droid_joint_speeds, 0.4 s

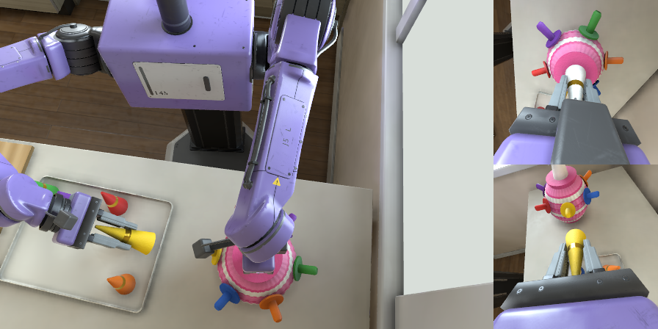R joints 118 54 76 106 122 59 -56, 505 -66 185, 13 77 -62, 99 -17 1, 30. L joints 159 2 10 81 22 -93 131, 529 197 216, 1 1 -100, 100 4 1, 33. Torso joints 667. Base. Camera 642 190 927, -38 -3 -93, -5 100 -1

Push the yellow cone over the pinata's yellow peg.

[-0.60, -0.08, 0.24, 0.14, 0.31, -0.77, -0.25, 0.73, 0.00, 0.00, 0.00, 0.00, 0.00, 0.00, 0.00, 0.75, 0.000, 0.000, 0.000, 0.000]
